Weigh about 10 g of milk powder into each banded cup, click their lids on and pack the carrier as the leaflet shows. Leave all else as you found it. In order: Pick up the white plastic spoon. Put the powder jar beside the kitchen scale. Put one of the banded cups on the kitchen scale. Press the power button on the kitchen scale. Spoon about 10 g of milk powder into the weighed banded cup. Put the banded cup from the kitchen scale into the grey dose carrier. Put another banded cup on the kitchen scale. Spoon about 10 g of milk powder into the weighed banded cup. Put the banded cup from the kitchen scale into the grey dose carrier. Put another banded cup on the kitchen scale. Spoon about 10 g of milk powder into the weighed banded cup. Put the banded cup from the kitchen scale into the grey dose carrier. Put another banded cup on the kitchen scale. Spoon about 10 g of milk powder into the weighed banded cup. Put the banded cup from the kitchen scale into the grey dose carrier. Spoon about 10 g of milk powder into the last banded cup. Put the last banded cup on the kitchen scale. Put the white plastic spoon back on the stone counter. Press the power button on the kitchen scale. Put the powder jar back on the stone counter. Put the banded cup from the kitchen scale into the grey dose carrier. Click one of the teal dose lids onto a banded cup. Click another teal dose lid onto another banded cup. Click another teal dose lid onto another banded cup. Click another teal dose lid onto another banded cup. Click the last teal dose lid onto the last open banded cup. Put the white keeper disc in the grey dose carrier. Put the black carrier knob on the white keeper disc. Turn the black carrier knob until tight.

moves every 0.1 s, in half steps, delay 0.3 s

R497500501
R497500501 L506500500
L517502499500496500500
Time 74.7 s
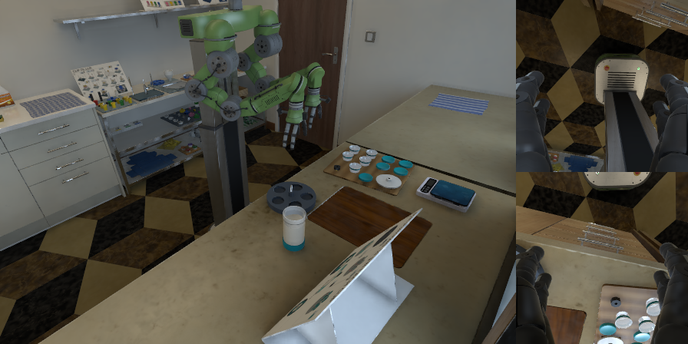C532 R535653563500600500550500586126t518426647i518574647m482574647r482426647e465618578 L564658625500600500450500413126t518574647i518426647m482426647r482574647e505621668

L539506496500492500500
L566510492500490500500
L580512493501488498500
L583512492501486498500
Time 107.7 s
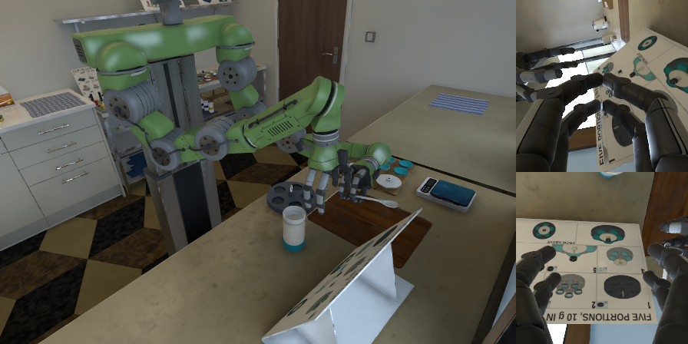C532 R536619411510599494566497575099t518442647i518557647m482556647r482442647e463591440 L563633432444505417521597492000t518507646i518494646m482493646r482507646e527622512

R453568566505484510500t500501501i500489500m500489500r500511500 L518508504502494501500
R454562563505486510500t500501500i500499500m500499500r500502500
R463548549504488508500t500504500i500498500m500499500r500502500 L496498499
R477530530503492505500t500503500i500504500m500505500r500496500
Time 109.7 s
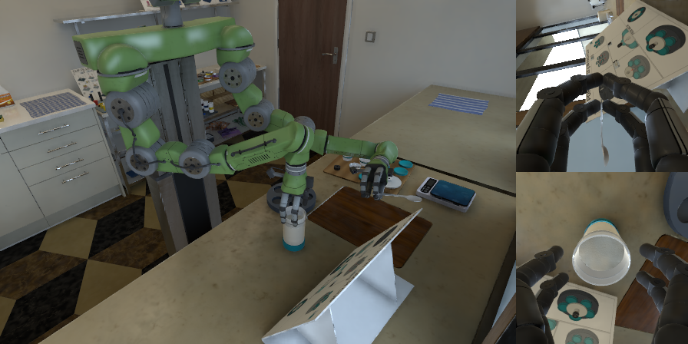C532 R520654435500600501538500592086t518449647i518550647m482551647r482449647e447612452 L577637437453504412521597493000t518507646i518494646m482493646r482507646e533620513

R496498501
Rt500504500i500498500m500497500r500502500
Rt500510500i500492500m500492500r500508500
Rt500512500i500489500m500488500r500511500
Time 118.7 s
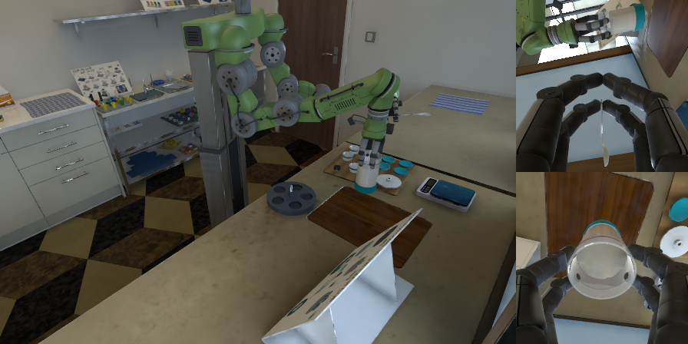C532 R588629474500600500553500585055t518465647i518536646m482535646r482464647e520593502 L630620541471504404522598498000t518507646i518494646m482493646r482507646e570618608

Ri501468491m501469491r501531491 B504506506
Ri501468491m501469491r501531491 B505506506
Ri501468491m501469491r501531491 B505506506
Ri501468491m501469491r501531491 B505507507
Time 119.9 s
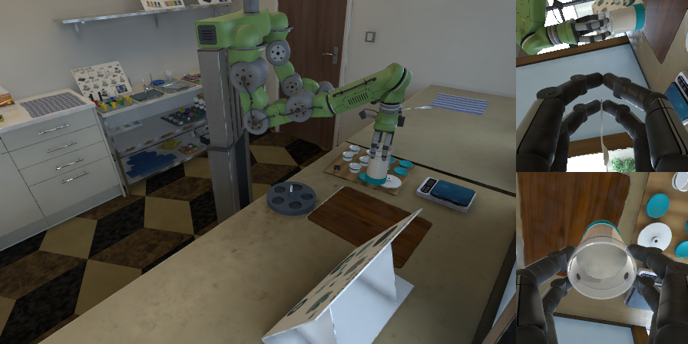C532 R602629486500600500548500587055t518465647i518536646m482535646r482464647e533593511 L639620556477504403522598499000t518507646i518494646m482493646r482507646e576618619

Ri501468491m501469491r501531491 B507509509
Ri501468491m501469491r501531491 B507509509
Ri501468491m501469491r501531491 B506509508
Ri501468491m501469491r501531491 B506509508
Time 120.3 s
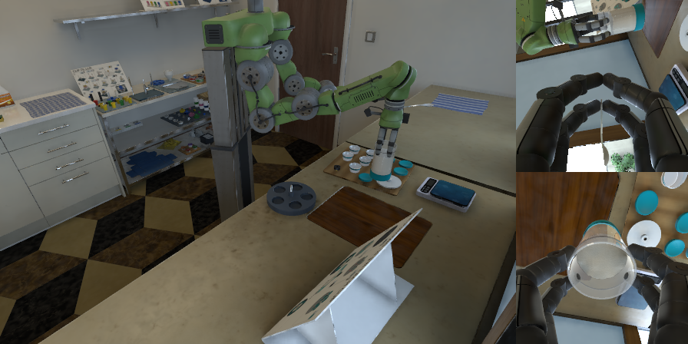C532 R608629492500600500546500589055t518465647i518536646m482535646r482464647e539593515 L644620563479504402522598500000t518507646i518494646m482493646r482507646e579618624

Ri501468491m501469491r501531491 B507509509
Ri501468491m501469491r501531491 B507508509
Ri501468491m501469491r501531491 B507508509
Ri501468491m501469491r501531491 B506509508
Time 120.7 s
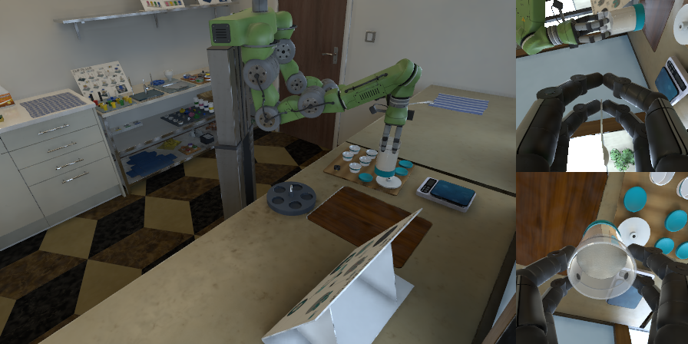C532 R615629499500600500543500590055t518465647i518536646m482535646r482464647e544593519 L648620571482504402522598500000t518507646i518494646m482493646r482507646e582619630

Ri501468491m501469491r501531491 B506509508
Ri501468491m501469491r501531491 B506508508
Ri501468491m501469491r501531491 B506508508
Ri501468491m501469491r501531491 B506508508
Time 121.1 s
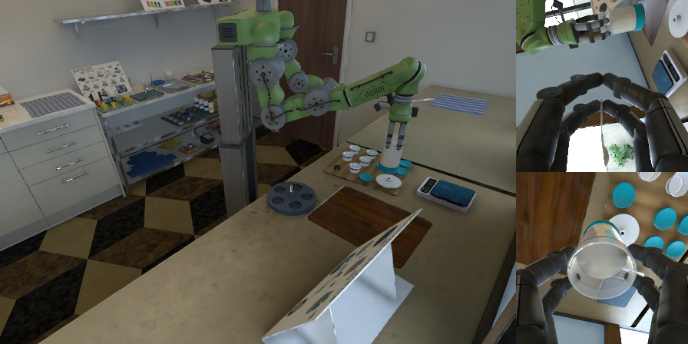C532 R621629504500600500542500591055t518465647i518536646m482535646r482464647e550593523 L652620577484504401522598501000t518507646i518494646m482493646r482507646e584618635

Ri501468491m501469491r501531491 B506508508
Ri501468491m501469491r501531491 B506507507
Ri501468491m501469491r501531491 B506507507
Ri501468491m501469491r501531491 B505507507
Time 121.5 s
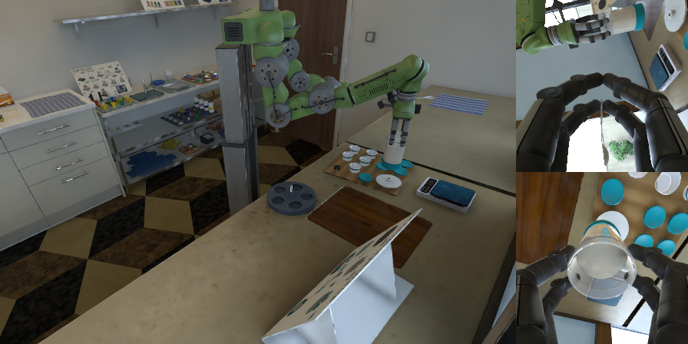C532 R626629510500600500539500592055t518465647i518536646m482535646r482464647e555593527 L656620583487504401522598501000t518507646i518494646m482493646r482507646e586618640

Ri501468491m501469491r501531491 B505506506
Ri501468491m501469491r501531491 B505506506
Ri501468491m501469491r501531491 B504506506
Ri501468491m501469491r501531491 B504505505
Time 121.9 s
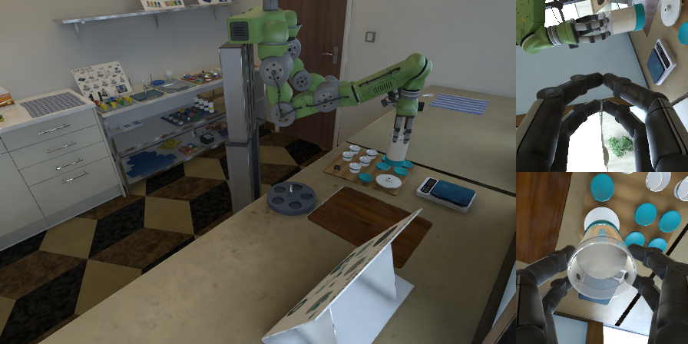C532 R630629515500600500537500593055t518465647i518536646m482535646r482464647e559593531 L659620589489504401522598502000t518507646i518494646m482493646r482507646e588619644

Ri501468491m501469491r501531491 B504504505
Ri501468491m501469491r501531491 B503504505
Ri501468491m501469491r501531491 B503504504
Ri501468491m501469491r501531491 B503504503
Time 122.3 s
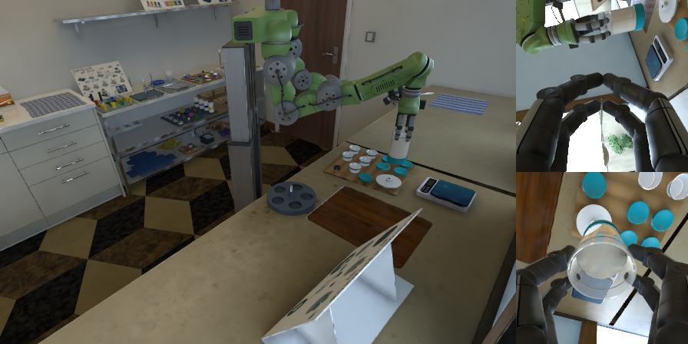C532 R634629519500600500536500593055t518465647i518536646m482535646r482464647e562593534 L661620593490504401522598502000t518507646i518494646m482493646r482507646e590618647

Ri501468491m501469491r501531491 B502503503
Ri501468491m501469491r501531491 B502503502
Ri501468491m501469491r501531491 B502502502
Ri501468491m501469491r501531491
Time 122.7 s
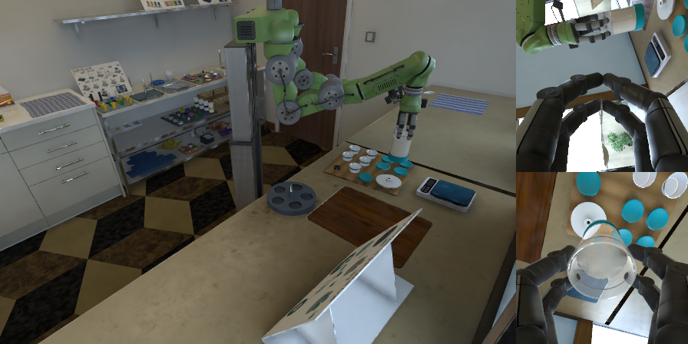C532 R636629522500600500535500594055t518465647i518536646m482535646r482464647e564593536 L662620596491504400522598502000t518507646i518494646m482493646r482507646e590618649

Ri501468491m501469491r501531491 B500501501
Ri501468491m501469491r501531491
Ri501468491m501469491r501531491 B503505505
Ri501468491m501469491r501531491 B511515515
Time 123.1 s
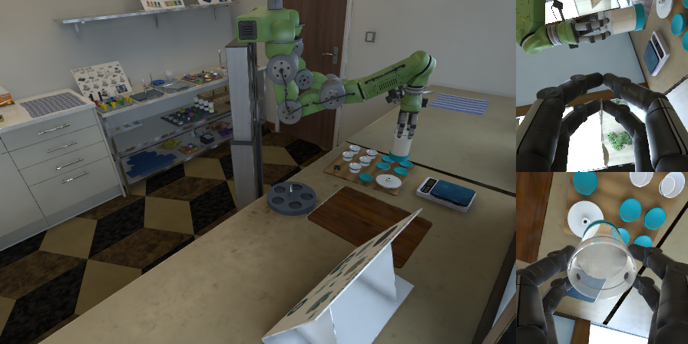C532 R637629523500600500534500594055t518465647i518536646m482535646r482464647e565593536 L663620598492504400522598502000t518507646i518494646m482493646r482507646e591619650

Ri501468491m501469491r501531491 B521527527
Ri501468491m501469491r501531491 B527536535
Ri501468491m501469491r501531491 B528538536
Ri501468491m501469491r501531491 B524532531
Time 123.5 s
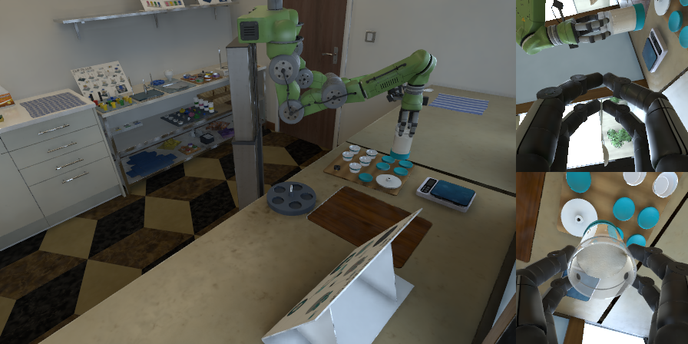C532 R644629532501600501531499595055t518465647i518536646m482535646r482464647e573593544 L666619608496505400522597504000t518507646i518494646m482493646r482507646e594618659

Ri501468491m501469491r501531491 B515520520
Ri501468491m501469491r501531491
Ri501468491m501469491r501531491
Ri501468491m501469491r501531491
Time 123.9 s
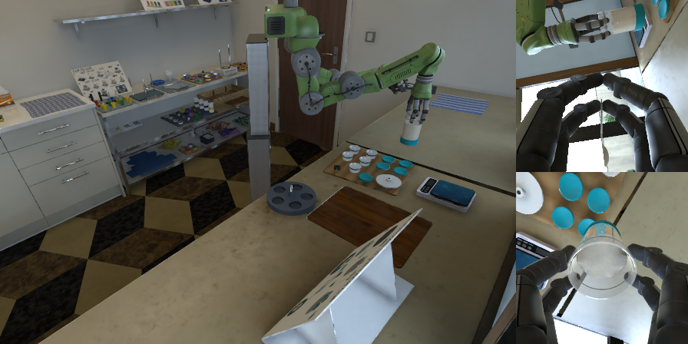C532 R665629563499600499521501598055t518465647i518536646m482535646r482464647e589593563 L681621641505503400520598504000t518507646i518494646m482493646r482507646e600619679

Ri501468491m501469491r501531491
Ri501468491m501469491r501531491
Ri501468491m501469491r501531491
Ri501468491m501469491r501531491
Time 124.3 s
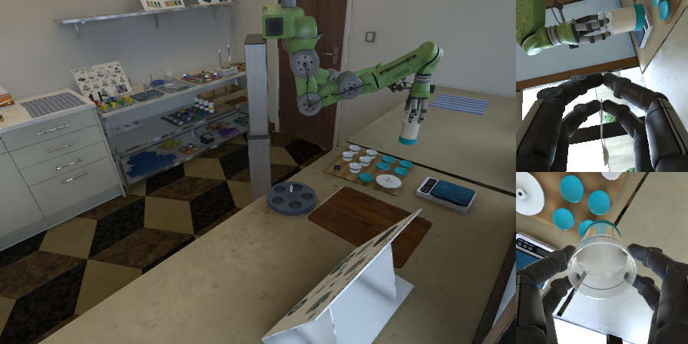C532 R660628556501600501522499598055t518465647i518536646m482535646r482464647e588593562 L676619633505505400522597506000t518507646i518494646m482493646r482507646e599619678

Ri501468491m501469491r501531491
Ri501468491m501469491r501531491
Ri501468491m501469491r501531491
Ri501468491m501469491r501531490
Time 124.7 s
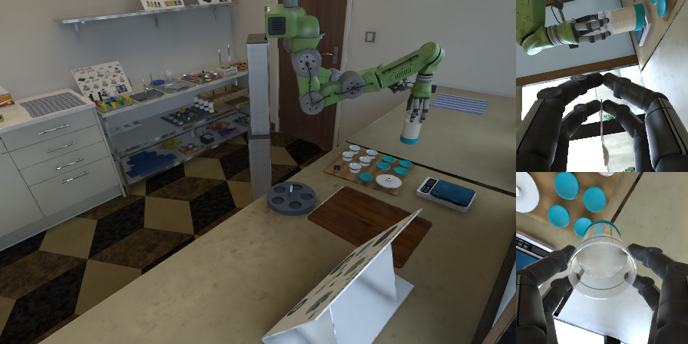C532 R663629560500600500522500598055t518465647i518536646m482535646r482464647e589593563 L679620637505504400521598505000t518507646i518494646m482493646r482507646e600618679

Ri501468491m501469491r501531490
Ri501468491m501469491r501531491
Ri501468491m501469491r501531491
Ri501468491m501469491r501531491
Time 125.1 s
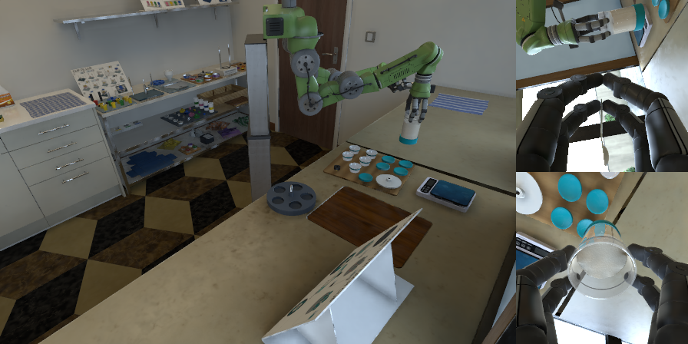C532 R662629558500600500522499598055t518465647i518536646m482535646r482464646e589593562 L677619636505505400522597506000t518507646i518494646m482493646r482507646e600618679

Ri501468491m501469491r501531491
R494496498i501468491m501469491r501531491
R499498496i501468491m501469491r501531491
R509506486i501468491m501469491r501531491
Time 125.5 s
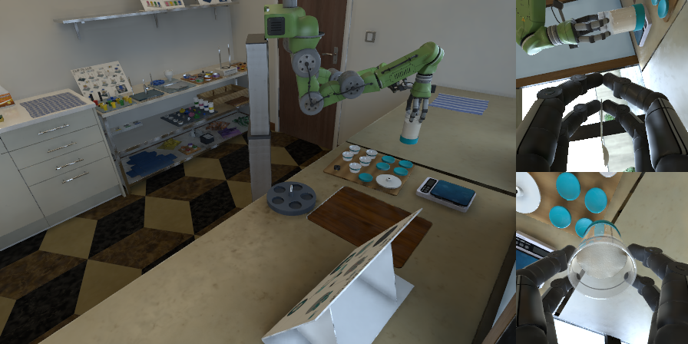C532 R662629559500600500522500598055t518465647i518536646m482535646r482464647e589593563 L678620636505504400521598505000t518507646i518494646m482493646r482507646e599619679

R520514471i501468491m501469491r501531491
R536526449500502500500i501468491m501469491r501531491e537506478
R548534432i501468491m501469491r501531491e546508469 L498498499e504498501
R555540423501502498500i501468491m501469491r501531491
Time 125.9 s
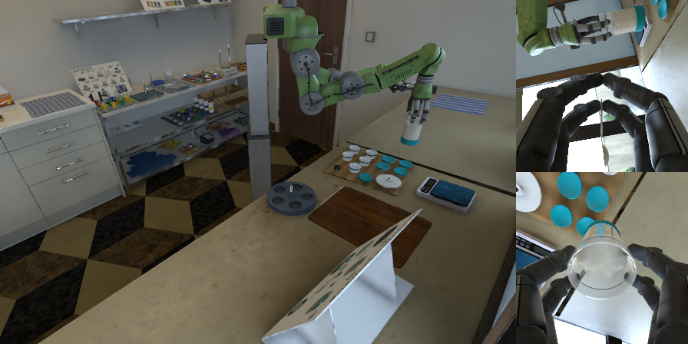C532 R664631555500600500522500598055t518465647i518536646m482535646r482464647e592594561 L678620636505504400521598505000t518507646i518494646m482493646r482507646e600618679

R556540422i501468491m501469491r501531491
R556540422499502497500i501469491m501469491r501531491
R552540425i501468491m501469491r501531491
R548538432499502496500i501468491m501469491r501531491
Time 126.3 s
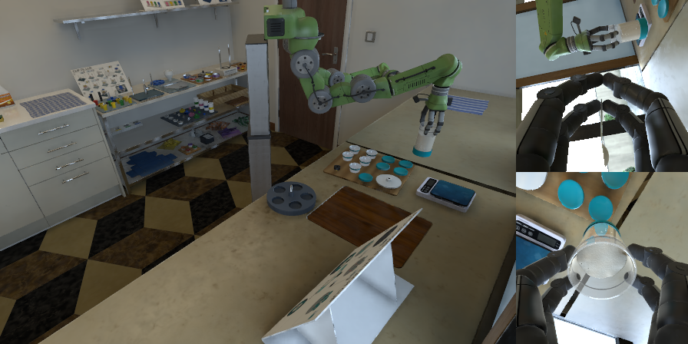C532 R676640540499600501523499597055t518465647i518536646m482535646r482464647e603595554 L678620636505504400521598505000t518507646i518494646m482493646r482507646e600619679

R537534445i501468491m501469491r501531490
R522528465497502495500i501469491m501469491r501531490
R509522484i501468491m501469491r501531491
R502520494i501468491m501469491r501531491
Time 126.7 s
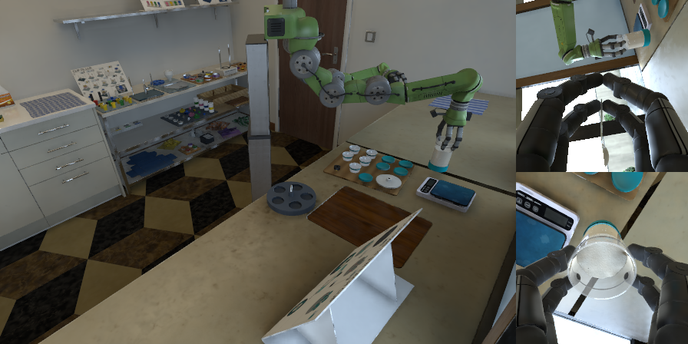C532 R687649525499600501524499597055t518465647i518536646m482535646r482464647e613594545 L678620636505505400521598506000t518507646i518494646m482493646r482507646e599619679

R499520497i501468491m501469491r501531491
R498520499i501468491m501469491r501531491
R497518501t500513497i501479495m501479495r501521495
Rt500503500i500495500m500495500r500505500
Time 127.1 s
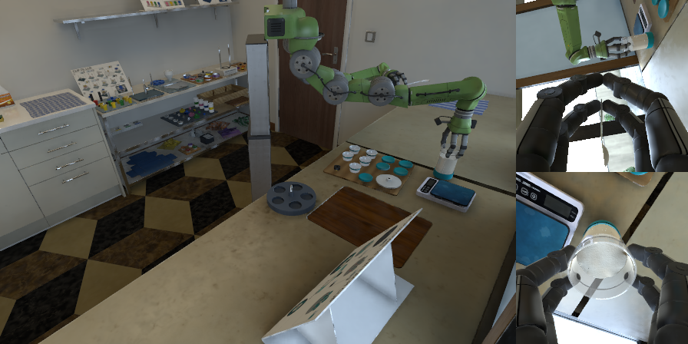C532 R689655523500600500525500597055t518465647i518536646m482535646r482464647e614595544 L678620636505504400521598505000t518507646i518494646m482493646r482507646e599619679

Rt500499500i500501500m500501500r500499500
Rt500499500i500501500m500501500r500499500
Rt500499500i500502500m500502500r500499500
R496500501t500498500i500502500m500502500r500498500
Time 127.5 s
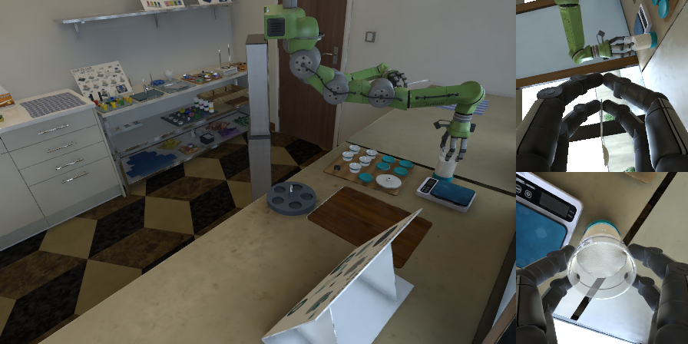C532 R689657523501600500525500597058t519463647i518537647m482537647r482463647e614597544 L678620636505504400521598505000t518507646i518494646m482493646r482507646e599619679

R496500501t500493500i500507500m500507500r500494500
Rt500489500i500511500m500512500r500488500
Ri500509500m500510500r500491500
Rm500505500
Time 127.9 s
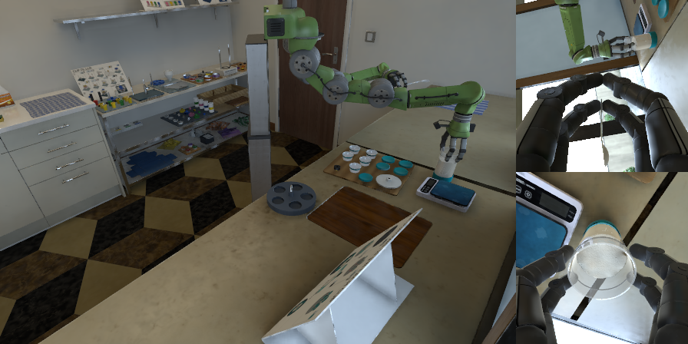C532 R689657523501600500525500597064t519460647i518540647m482540647r482460647e614597544 L678620636505504400521598505000t518507646i518494646m482493646r482507646e600619679

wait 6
R495496503
hold
R497498503
hold
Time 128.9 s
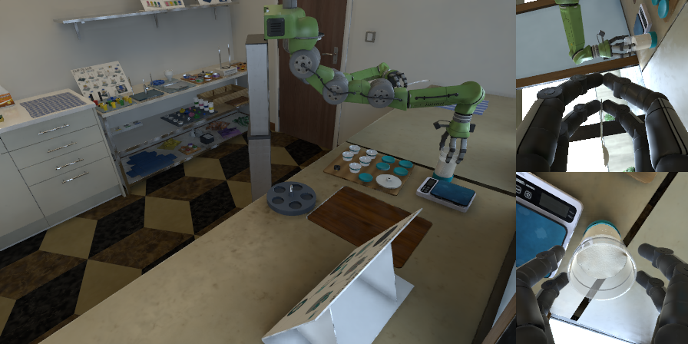C532 R689657523501600500525500597082t519451647i518549647m482549647r482451647e614597544 L678620636505504400521598505000t518507646i518494646m482493646r482507646e600619679

hold
R496482501
R493464502
R483446513500498500500
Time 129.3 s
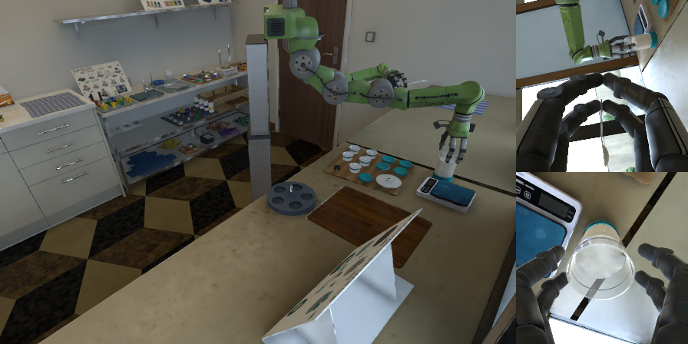C532 R689657523501600500525500597082t519451647i518549647m482549647r482451647e614597544 L678620636505504400521598505000t518507646i518494646m482493646r482507646e600619679

R471438530502494501500t500504500i500497500m500497500r500502500
R450452555500490500500t500510500i500492500m500492500r500508500
R434476573499486502500t500512500i500488500m500488500r500511500
R422498577501486503500t500499500i500498500m500498500r500501500
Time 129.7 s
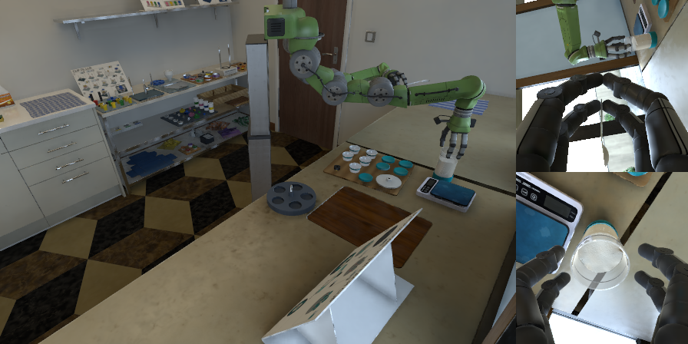C532 R687649525501600500524500597082t519451647i518549647m482549647r482451647e612595546 L678620636505504400521598505000t518507646i518494646m482493646r482507646e600619679

R418508574501486503500t500505499i500489499m500489499r500510499
R416520569501484504500t500502500i500498500m500498500r500502500
R416528563501484504500i500497500m500497500r500505500
R415532560501484503500t500506499i500491499m500491499r500509499
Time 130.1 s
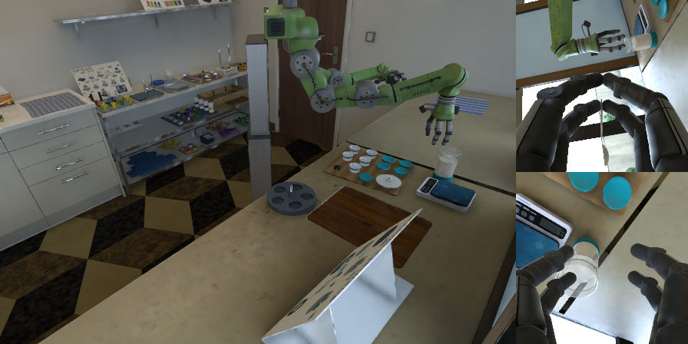C532 R674645540502600500514499599066t519458647i518541647m482541647r482458647e597603555 L678620636505504400521598505000t518507646i518494646m482493646r482507646e600619679

R413532559501484503500t500501500i500499500m500499500r500501500e422528527
R412532561501486504500i500501500m500501500e422524525
R413534559501486504500e422528520
R413534559501484503500e425536517 Le502500501
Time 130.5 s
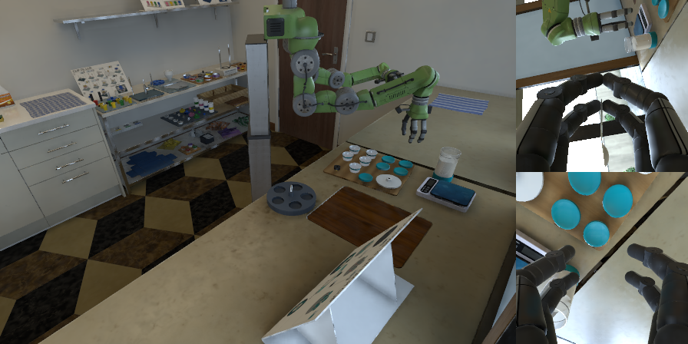C532 R656650553502600500503500600052t519465646i518533646m482533646r482466646e579611562 L678620636505504400521598505000t518507646i518494646m482493646r482507646e600618679

R415532560501484503500
R413532558501484503500
R410532554501486503500
R409528552501486503500
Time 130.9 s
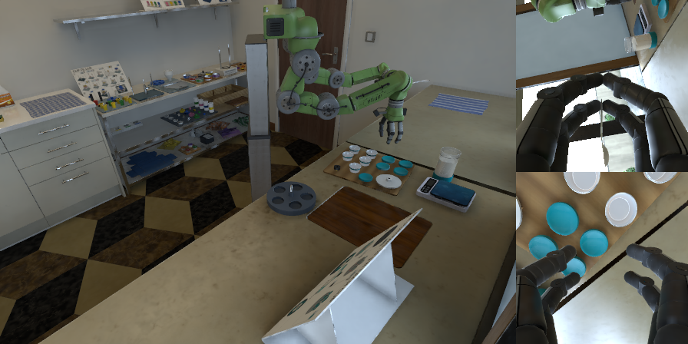C532 R638657567501600500491500600056t519464647i518536646m482536646r482464647e561618566 L678620636505504400521598505000t518507646i518494646m482493646r482507646e600618679

R413524547501486503500
R432518534501488503500
R455512521
R478506509499496502500
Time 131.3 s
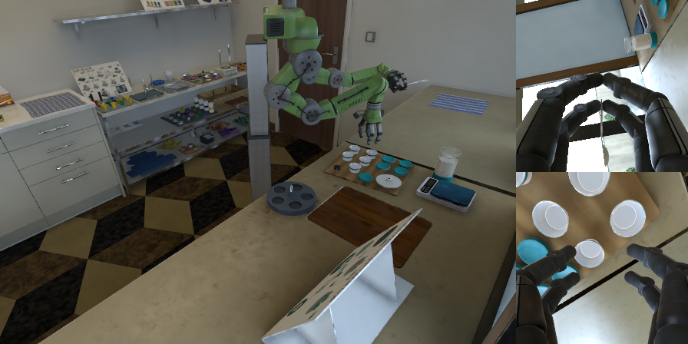C532 R619663579501600500481500598057t519464647i518536646m482536646r482464647e543623566 L678620636505504400521598505000t518507646i518494646m482493646r482507646e600618679

hold
hold
hold
hold
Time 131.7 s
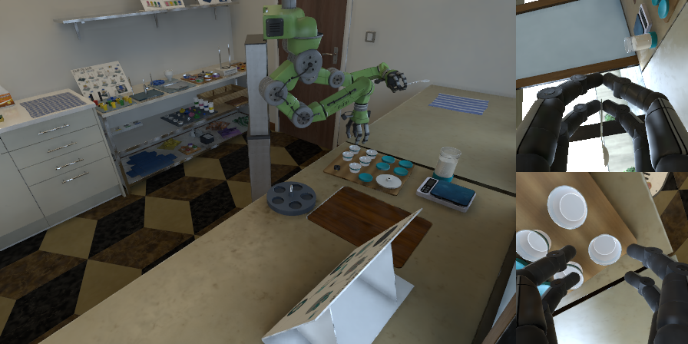C532 R611665583500600500476500597057t519464647i518536646m482536646r482464647e539624564 L678620636505504400521598505000t518507646i518494646m482493646r482507646e600618679

hold
hold
R499502497
hold
hold
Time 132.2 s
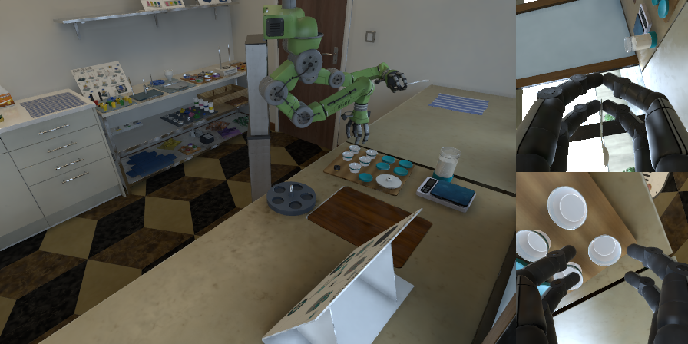C532 R611665583500600500476500597057t519464647i518536646m482536646r482464647e539624565 L678620636505504400521598505000t518507646i518494646m482493646r482507646e600618679

R498498499
hold
R497506501
R499520504
R500534506
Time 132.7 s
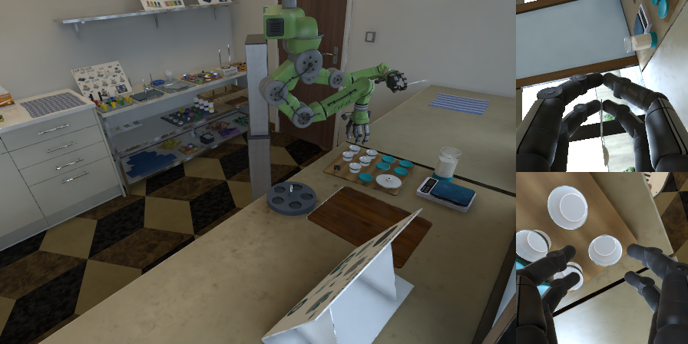C532 R611666583500600500476500597057t519464647i518536646m482536646r482464647e539624565 L678620636505504400521598505000t518507646i518494646m482493646r482507646e600618679

R500546506
R498548506
R497538503
R498524499
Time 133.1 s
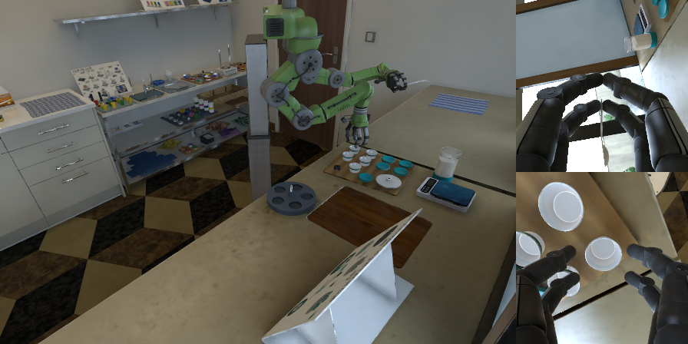C532 R612673584500600500476500597057t519464647i518536646m482536646r482464647e539628565 L678620636505504400521598505000t518507646i518494646m482493646r482507646e600618679

hold
hold
hold
Rt500506500i500495500m500495500r500506500
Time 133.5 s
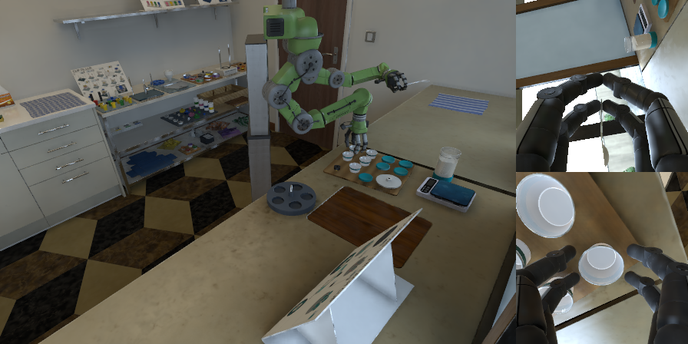C532 R612679584500600500476500597057t519464647i518536646m482536646r482464647e539631564 L678620636505504400521598505000t518507646i518494646m482493646r482507646e600618679

Rt500511500i500489500m500489500r500511500
Rt500512500i500488500m500488500r500512500
Rt500501500i500498500m500498500r500502500
Rt500505499i500493499m500493499r500508499
Rt500507498i500490497m500490497r500511497
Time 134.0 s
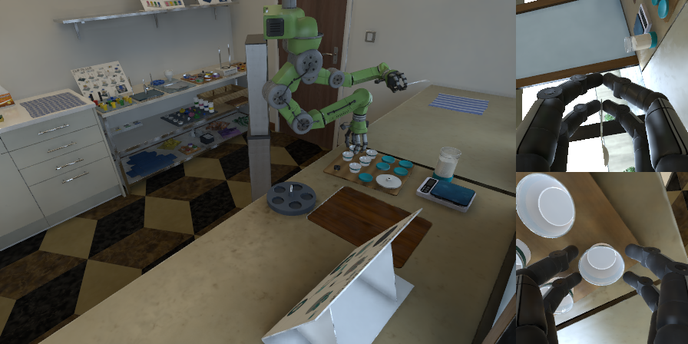C532 R612679584500600500476500597043t519471647i518530646m482530647r482470647e538631564 L678620636505504400521598505000t518507646i518494646m482493646r482507646e600618679

R498494499
R498484499t500507499i500491498m500491498
R498472499t500506498
R498460499
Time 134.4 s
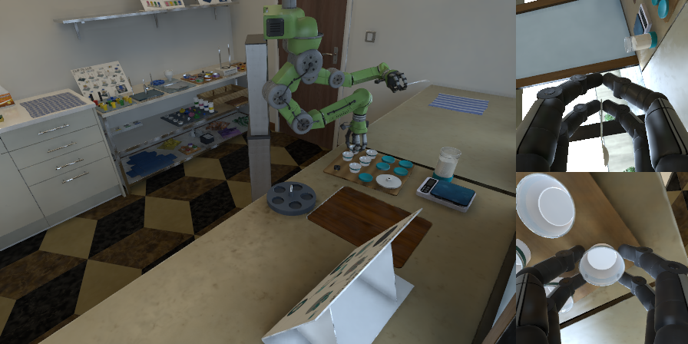C532 R612678584500600500476500597033t519475646i518525646m482524646r482476646e538631564 L678620636505504400521598505000t518507646i518494646m482493646r482507646e600618679

R496458499
R498466499
R498480499
R498490499
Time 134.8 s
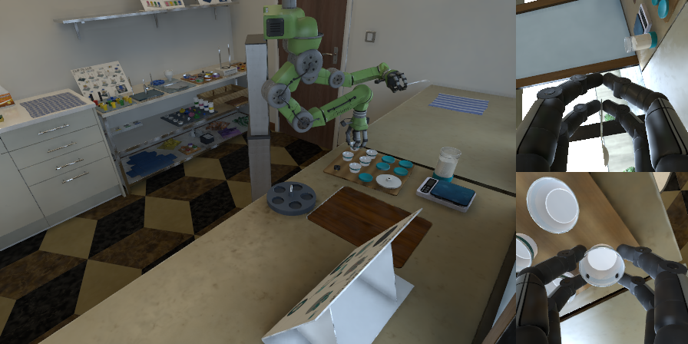C532 R612672584500600500476500597032t519476646i518524646m482524646r482476646e539628564 L678620636505504400521598505000t518507646i518494646m482493646r482507646e600618679

hold
hold
R498500499
R506498502
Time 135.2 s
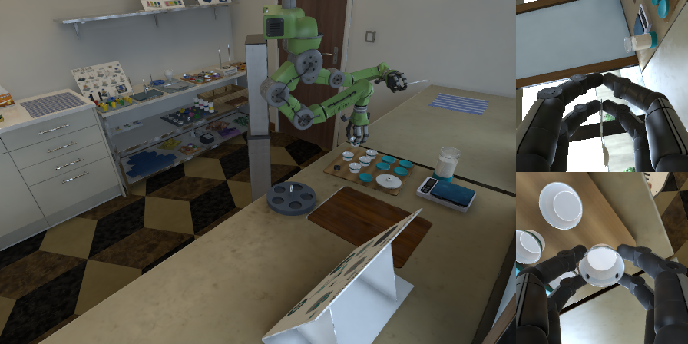C532 R612668584500600500476500597032t519476646i518524646m482524646r482476646e540626565 L678620636505504400521598505000t518507646i518494646m482493646r482507646e600618679

R522492505
R539488492500504500500
R552490463500508500500
R558494435500510500500
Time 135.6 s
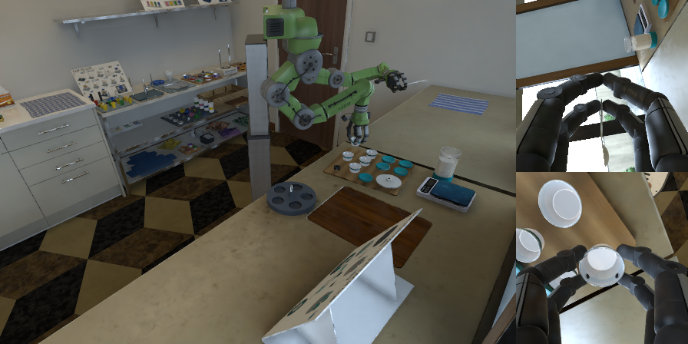C532 R614667585500600500476500597032t519476646i518524646m482524646r482476646e542626565 L678620636505504400521598505000t518507646i518494646m482493646r482507646e600618679

R558494416501512498500e545488498
R556496409501514498500e547486492 Le502500501
R554498406499514497500
R555500404498514499500
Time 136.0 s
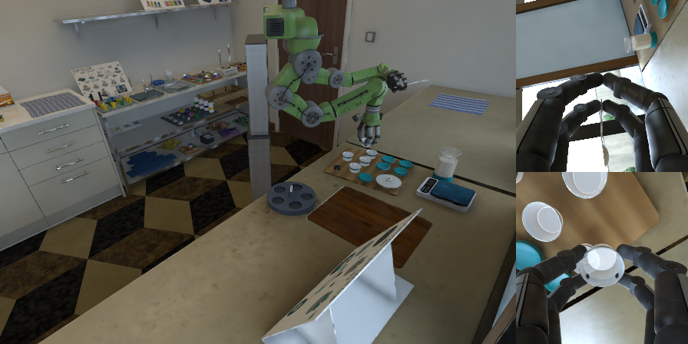C532 R626666573499600501483499599032t519476646i518524646m482524646r482476646e552624566 L678620637505504400521598505000t518507646i518494646m482493646r482507646e600617679

R555498404498516499500
R555498404499516497500
R554500406499514497500
R554500406497514497500
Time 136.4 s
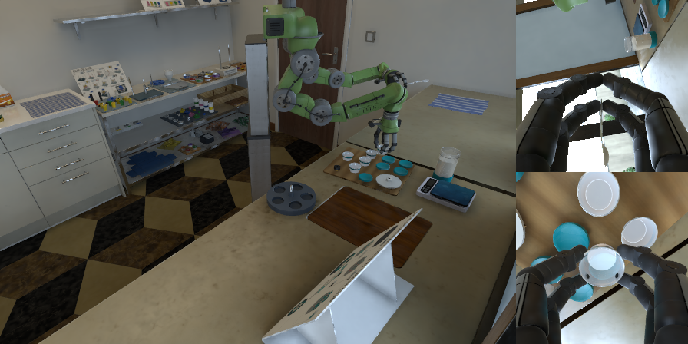C532 R640666550499600501496499600032t519476646i518524646m482524646r482476646e565621562 L678620636505504400521598505000t518507646i518494646m482493646r482507646e600618679

R552500406497514497500
R555500404499514497500
R556500407499514497500
R556500407499514497500
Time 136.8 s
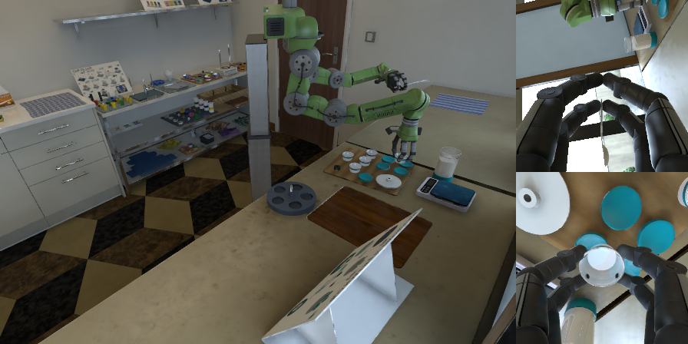C532 R650666532499600501505499600032t519476646i518524646m482524646r482476646e578619554 L678620636505504400521598505000t518507646i518494646m482493646r482507646e600618679

R556500407499516497500
R558500410497516497500
R556500413497514497500
R547500427497512497500
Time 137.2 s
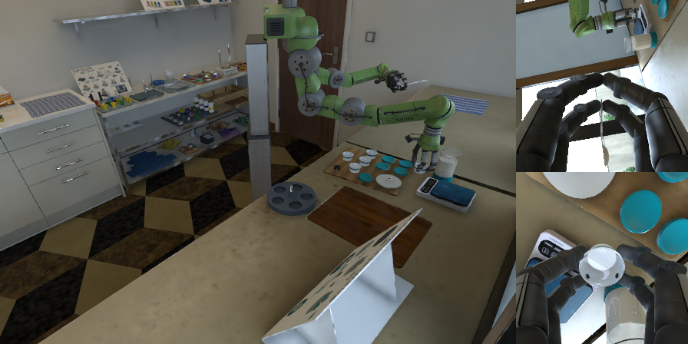C532 R663667511499600501516499599032t519476646i518524646m482524646r482476646e593613542 L678620636505505400521598506000t518507646i518494646m482493646r482507646e600618679

R532498449497508497500
R516498472499504497500
R505496491499502497500
hold
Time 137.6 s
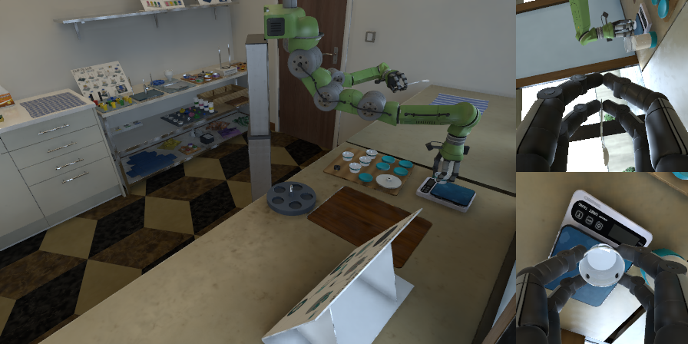C532 R673667495499600501524500597032t519476646i518524646m482524646r482476646e605603532 L678620636505505400521598506000t518507646i518494646m482493646r482507646e599618679

hold
hold
hold
hold
